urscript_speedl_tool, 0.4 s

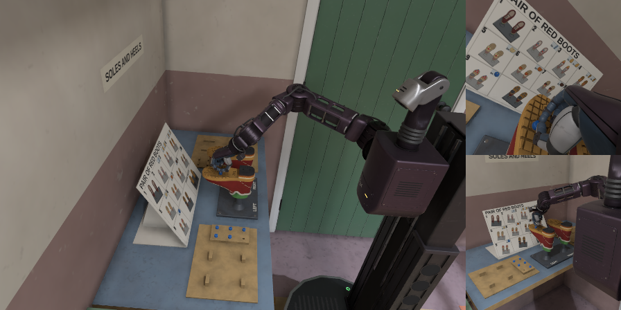R -2 724 957, 1 100 0, -95 1 31, 0, tips 14 31 91, 16 43 91, 5 36 62, -9 34 55, -18 33 50. Base. Camera 1676, 3 56 83, 100 -6 0

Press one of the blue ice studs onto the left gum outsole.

speedl(in_tool([0.000, -0.003, 0.023, 0.00, 0.00, 0.00]), a=5)
rq_move(255)
set_thumb([0.002, 0.008, -0.006])
set_index([0.002, -0.011, -0.005])
set_middle([0.000, 0.000, -0.003])
set_ring([0.000, -0.001, -0.004])
set_little([0.002, 0.000, -0.003])
set_base([0.000, 0.000, 0.000])
